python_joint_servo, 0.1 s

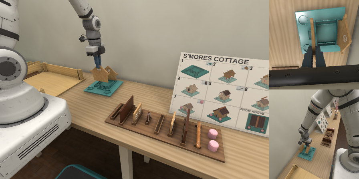R joints 2 22 124 0 34 -95, 484 -11 162, 0 0 -100, 100 6 0, 6. Torso joints 544. Camera -109 -502 448, 78 35 -52, 40 -92 -1
arm.servo_j([0.026, 0.386, 2.161, 0.000, 0.594, -1.654])
arm.gripper.move(0.006)
torso.move(0.544)

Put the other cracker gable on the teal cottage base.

arm.servo_j([0.026, 0.392, 2.161, 0.004, 0.588, -1.655])
